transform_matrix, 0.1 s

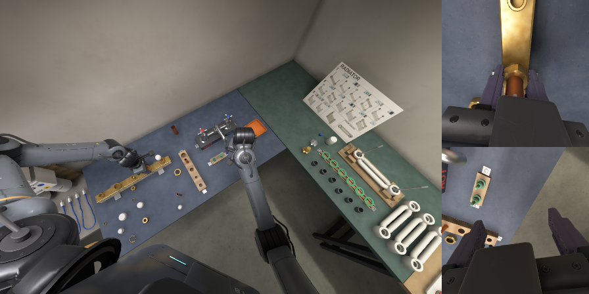R 463 33 232, 0 0 -100, 0 -100 0, 94. L 242 493 76, 0 0 -100, 71 71 0, 34. Base. Head 22 69. Camera 212 21 945, 34 14 -93, 37 -93 0
right matrix: 1.000 0.000 0.001 0.463 0.000 -1.000 0.000 0.033 0.001 0.000 -1.000 0.232; gripper: 0.094
left matrix: -0.708 0.706 0.001 0.242 0.706 0.708 -0.001 0.493 -0.002 0.000 -1.000 0.076; gripper: 0.034
base: 0.000 0.000 0.000
head: 0.382 1.199

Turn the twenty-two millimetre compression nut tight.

right matrix: 1.000 0.000 0.000 0.462 0.000 -1.000 0.000 0.033 0.000 0.000 -1.000 0.232
left matrix: -0.542 0.841 0.001 0.242 0.841 0.542 -0.002 0.493 -0.002 0.000 -1.000 0.076; gripper: 0.000
head: 0.384 1.199
